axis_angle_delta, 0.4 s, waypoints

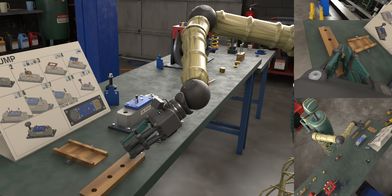R 622 476 50, 60 59 -54, 70 -71 0, 10. Camera 326 1094 453, 35 -87 -36, -93 -38 0

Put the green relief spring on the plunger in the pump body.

position: 0.2 -0.7 2.0; rotation: -0.05 0.13 -0.99 0.2; gripper: 0.7
